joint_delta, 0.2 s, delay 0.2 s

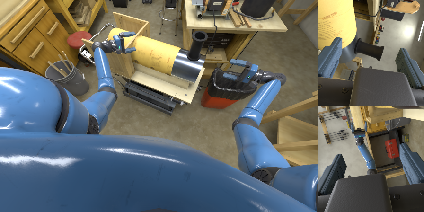R joints 25 38 65 83 -103 12, 653 -245 889, 24 96 -16, -4 -15 -99, 94. L joints 33 38 66 77 -79 17, 720 373 892, 72 -67 -17, 12 -11 99, 94. Torso joints 487. Base. Camera 90 14 1390, 40 12 -91, 28 -96 0

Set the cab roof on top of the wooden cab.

R500499504500500502500 L501500501501499500500 B467534547
